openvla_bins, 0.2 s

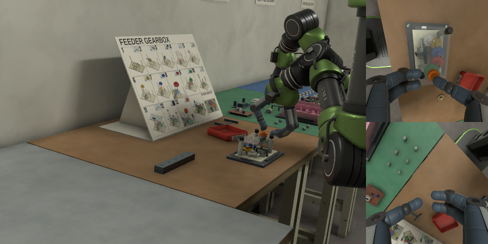R 301 -82 1529, -9 96 25, 25 27 -93, 15, tips 0 -16 130, 12 15 131, -12 15 130. L 225 29 1294, -24 90 35, -76 -40 51, 19, tips 0 19 129, 12 -17 130, -12 -17 131. Base. Camera 391, 9 -96 -25

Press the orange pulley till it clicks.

128 128 128 128 128 128 30 128 128 128 128 128 128 128 128 128 128 131 129 128 128 128 39 128 128 128 128 128 128 128 128 128 128 128 128
